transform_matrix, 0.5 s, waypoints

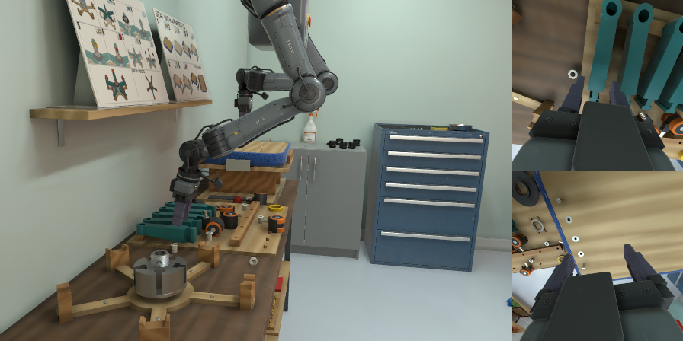R 170 -330 312, 0 0 -100, 0 -100 0, 94. L 248 309 84, 20 0 -98, 0 -100 0, 49. Base. Camera -146 1479 474, 14 -97 -19, -99 -15 3
right matrix: 1.000 0.000 -0.001 0.170 0.000 -1.000 0.001 -0.330 -0.001 -0.001 -1.000 0.312; gripper: 0.094
left matrix: 0.979 0.001 0.204 0.248 0.000 -1.000 0.002 0.309 0.204 -0.002 -0.979 0.084; gripper: 0.049
base: 0.000 0.000 0.000

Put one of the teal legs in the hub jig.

right matrix: 1.000 0.000 0.000 0.170 0.000 -1.000 0.001 -0.330 0.000 -0.001 -1.000 0.312
left matrix: 0.978 0.000 0.210 0.256 0.001 -1.000 -0.003 0.309 0.210 0.003 -0.978 0.048
